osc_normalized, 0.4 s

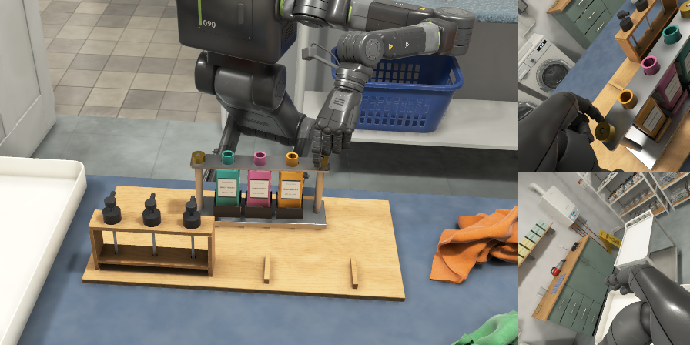R 496 -186 537, 83 53 -18, 50 -85 -17, 96, tips 15 -12 123, 21 106 124, 4 106 125, -13 107 122, -28 104 102. L 409 393 170, 0 0 -100, -100 4 0, 45, tips 15 -6 124, 15 -88 125, 6 -44 74, -10 -40 66, -22 -39 60. Base. Camera 1506 694 933, -75 -31 -59, -40 92 3

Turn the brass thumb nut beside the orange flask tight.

[0.002, -0.002, -0.001, 0.000, 0.000, 0.000, -1.00, 0.000, 0.000, 0.000, 0.000, 0.000, 0.000, 0.000, 0.000, 0.000, 0.000, 0.000, 0.000, 0.000, 0.000, 0.000, 0.005, -0.009, 0.000, 0.000, 0.000, 0.000, 0.08, 0.000, 0.000, 0.000, 0.000, 0.000, 0.000, 0.000, 0.000, 0.000, 0.000, 0.000, 0.000, 0.000, 0.000, 0.000, 0.000, 0.000, 0.000]
